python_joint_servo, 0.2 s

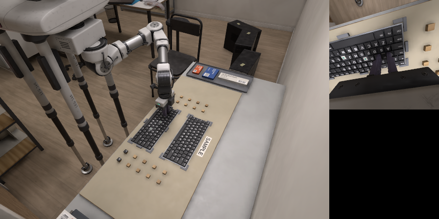R joints -71 97 96 135 90 81 123, 579 24 34, 0 0 -100, 11 99 0, 17. Torso joints 617. Base. Camera 921 -640 807, -33 62 -71, 91 42 -5
arm.servo_j([-1.240, 1.686, 1.684, 2.355, 1.565, 1.407, 2.144])
arm.gripper.move(0.017)
torso.move(0.617)
base.move(0.000, 0.000, 0.000)

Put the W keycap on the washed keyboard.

arm.servo_j([-1.239, 1.681, 1.694, 2.355, 1.576, 1.403, 2.142])
arm.gripper.move(0.015)
